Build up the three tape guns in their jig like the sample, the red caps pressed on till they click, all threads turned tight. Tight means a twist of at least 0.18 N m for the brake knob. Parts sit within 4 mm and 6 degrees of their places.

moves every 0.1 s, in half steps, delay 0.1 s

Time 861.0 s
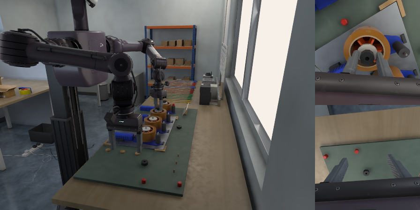C519 R472597410500600500403500523085e400510406 L500617568500600500574500433036e480522634

L498498500500390500500
L498498500500392500500
L498500502500392500500e502502498
L498500502498390500500e504486496
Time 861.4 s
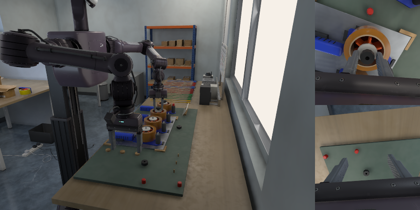C519 R472597410500600500403500523085e400510406 L500617568500600500599500510036e479525634

L498498500498390500500
L498498502500392500500
L498500502500398500500
L498500502500436500500
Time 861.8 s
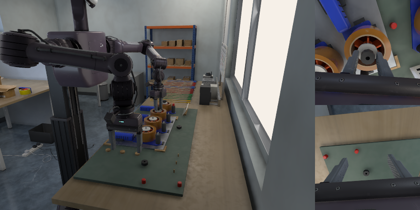C519 R472597410500600500403500523085e400511406 L500617568500600500559500581036e479524635

hold
hold
L498498502500500500483
hold
hold
